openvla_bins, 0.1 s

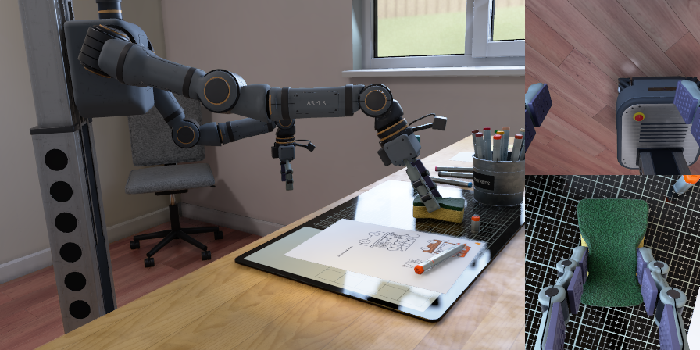R 343 47 1019, 50 87 1, -42 25 -87, 43. L 84 36 1718, 6 97 25, 9 24 -97, 106. Camera 1109, -6 -97 -24

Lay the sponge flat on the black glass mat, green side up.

128 128 128 128 128 128 102 128 128 128 128 128 128 255
